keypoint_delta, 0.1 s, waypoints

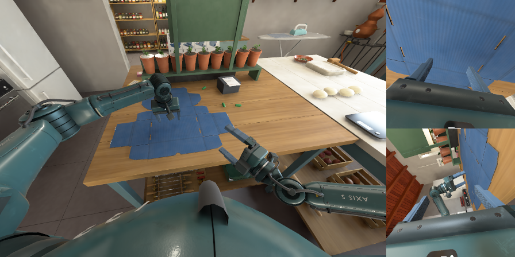R 111 347 279, -62 -1 78, -1 100 0, 110. L -116 417 472, -1 96 27, -99 3 -15, 82. Base. Head 6 46. Camera 470, 0 72 70, 100 0 0

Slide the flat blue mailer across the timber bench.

R500500500500499501499499501 L510525515508502503508496500 B500500500 E502500
